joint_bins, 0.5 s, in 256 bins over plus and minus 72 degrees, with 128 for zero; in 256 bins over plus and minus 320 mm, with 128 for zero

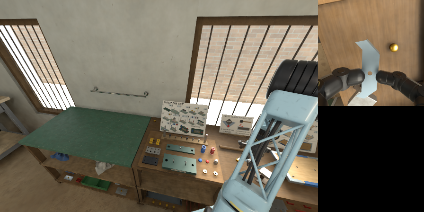R joints 52 32 -8 114 6 35 -27, 375 -503 112, -1 0 -100, 81 -59 -1, 17, tips 0 -22 158, 30 105 172, 0 18 159, -30 101 173. Torso joints 479. Base. Head -12 33. Camera 27 185 870, 82 -18 -55, -21 -98 0

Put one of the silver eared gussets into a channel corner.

147 144 139 95 118 145 82 3 128 128 128 128 128 128 128 128 128 128 128 128 128 128 128 128 128 128
